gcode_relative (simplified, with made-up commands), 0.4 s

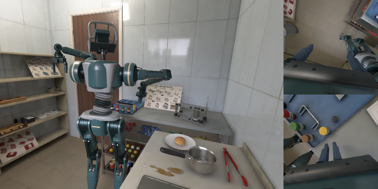R 420 -225 112, 9 22 -97, 77 -63 -7, 14. L 154 472 425, 0 0 -100, 0 -100 0, 110. Base. Camera -1005 -458 519, 97 14 -22, 15 -99 3

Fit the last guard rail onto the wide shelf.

T1 G91 G1 X19.3 Y84.5 Z-19.6 A2.0 B-3.4 C14.9 S13.5
